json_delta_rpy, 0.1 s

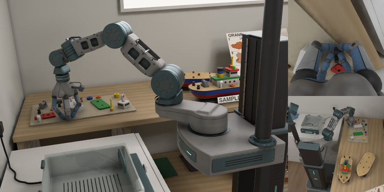R 572 -371 27, 0 0 -100, 100 7 0, 23, tips 0 -21 157, 21 0 158, 0 21 158, -21 0 157. Base. Camera 548 1013 557, -22 -92 -32, -97 25 -4

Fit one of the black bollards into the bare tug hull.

{"arm": {"grip": 0.10, "thumb": {"thumb_x": 0.0, "thumb_y": 5.2, "thumb_z": -0.1}, "index": {"index_x": -4.4, "index_y": 0.0, "index_z": 0.3}, "middle": {"middle_x": 0.0, "middle_y": -5.7, "middle_z": -0.2}, "ring": {"ring_x": 5.3, "ring_y": 0.0, "ring_z": 0.0}}}
